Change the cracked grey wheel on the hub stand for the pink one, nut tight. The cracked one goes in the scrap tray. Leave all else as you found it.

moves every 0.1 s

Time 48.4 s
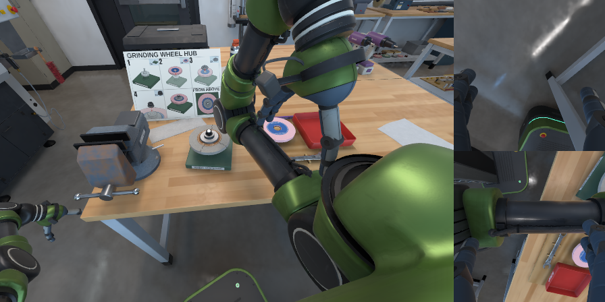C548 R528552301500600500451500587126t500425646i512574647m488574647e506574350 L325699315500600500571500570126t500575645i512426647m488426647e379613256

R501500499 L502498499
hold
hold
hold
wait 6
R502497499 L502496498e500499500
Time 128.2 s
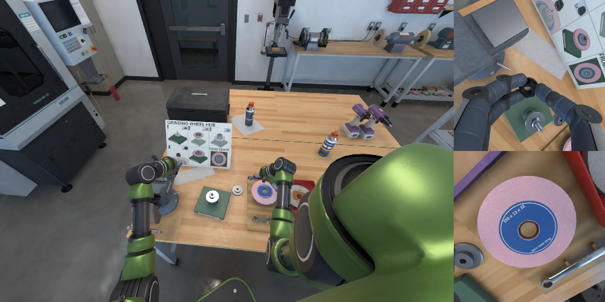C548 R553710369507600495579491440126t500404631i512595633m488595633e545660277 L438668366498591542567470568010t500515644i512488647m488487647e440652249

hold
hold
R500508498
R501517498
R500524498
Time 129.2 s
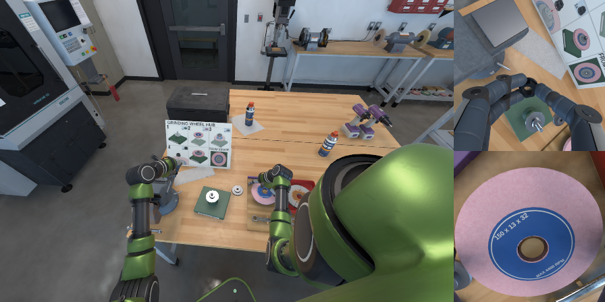C548 R553722369507600495580491440126t500404631i512595633m488595633e545660277 L438668366498591542567470568010t500515644i512488647m488487647e440652249

hold
Rt500504503i500496502m500496502
R499499498t500512509i500488508m500488508
Rt500512509m500488508
Rt500512508i500488508m500489508
Rt500503502i500499501m500497502
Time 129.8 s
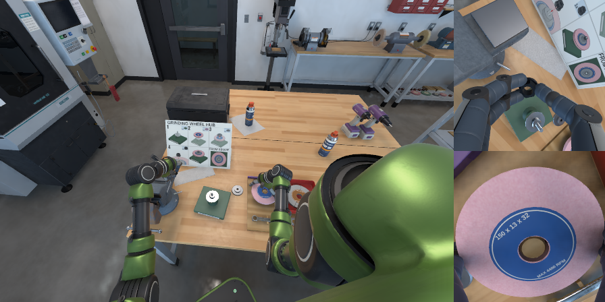C548 R553723369507600495580492440126t500412638i512587639m488587639e545660277 L438668366498591542567470568010t500515644i512488647m488487647e440652249

Rt500511505i500492503m500493503
Rt500522509i500484507m500485506
Rt500530510i500477509m500478508
Ri500477509m500478509
Ri500476510m500477509
Ri500475509
Rt500524508
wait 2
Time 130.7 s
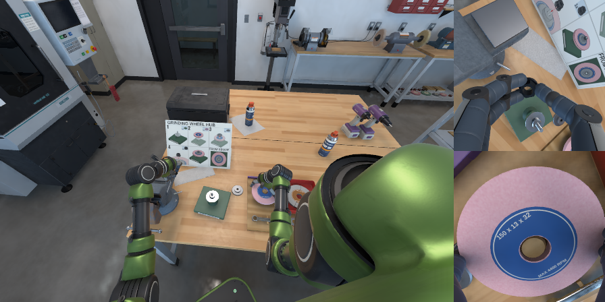C548 R553723369507600495580491440126t500417639i512586639m488586639e545660277 L438668366498591542567470568010t500515644i512488647m488487647e440652249

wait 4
Rt500523509i500475510m500476509
hold
hold
R500500499
hold
R500499499
hold
R500497499
R500494499
R500491499
R500486499
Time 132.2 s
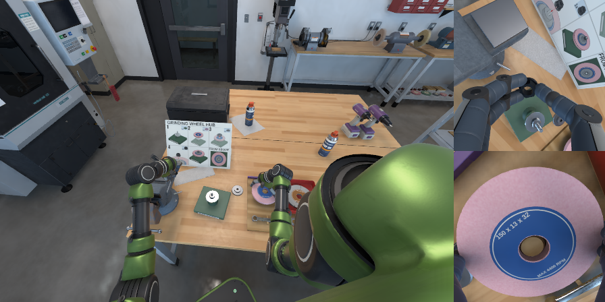C548 R553721368507600495580491440126t500416639i512585639m488585639e545660276 L437668366498591542567470568010t500515644i512488647m488487647e440652249

R499482499
R499477499 Li500507497m500509497
R499475499
R500477499
R500484498
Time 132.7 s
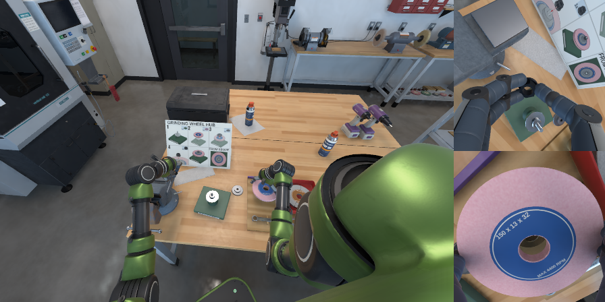C548 R553714369507600495580492440126t500416639i512585639m488585639e545660276 L437668365498591542567470568010t500515644i512488647m488487647e440652249

hold
hold
hold
R493495498
R486492497500499500500
R477488495500498500500t500523509i500475510
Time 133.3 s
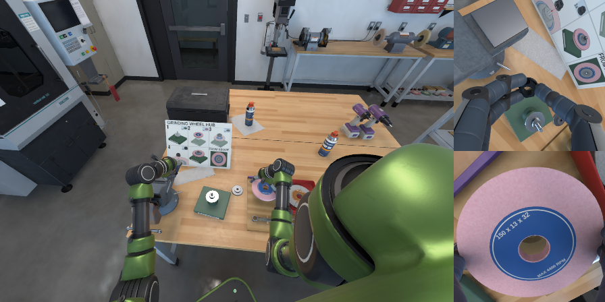C548 R552711368507600495580492440126t500416639i512585639m488585639e545660276 L437668365498591542567470568010t500515644i512488647m488487647e439652249

R471486494500498500500
R464483492501497500500
R459481492500497500500
R455479491500496500500
R453479491500496500500
